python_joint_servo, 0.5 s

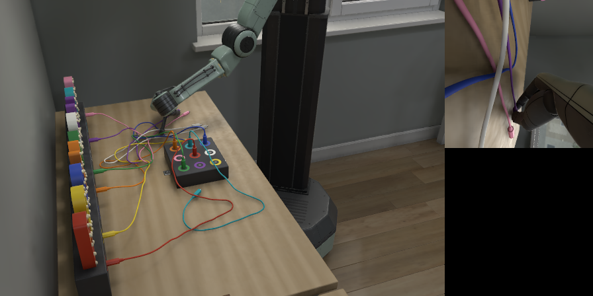R joints 44 27 40 -57 -100 58, 236 -414 15, -76 28 -59, -39 -92 6, 0, tips 19 44 148, 22 71 152, 8 52 84, -14 48 75. Torso joints 737. Base. Camera 1710 186 840, -82 -22 -53, -26 97 -1
arm.servo_j([0.774, 0.469, 0.695, -0.989, -1.742, 1.017])
arm.gripper.move(0.000)
arm.move_thumb(0.019, 0.044, 0.148)
arm.move_index(0.022, 0.071, 0.152)
arm.move_middle(0.008, 0.052, 0.084)
arm.move_ring(-0.014, 0.048, 0.075)
torso.move(0.737)
base.move(0.000, 0.000, 0.000)

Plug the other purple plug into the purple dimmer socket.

arm.servo_j([0.777, 0.429, 0.808, -0.992, -1.778, 0.950])
arm.move_thumb(0.020, 0.051, 0.146)
arm.move_index(0.023, 0.058, 0.147)
arm.move_middle(0.008, 0.052, 0.077)
arm.move_ring(-0.014, 0.050, 0.070)
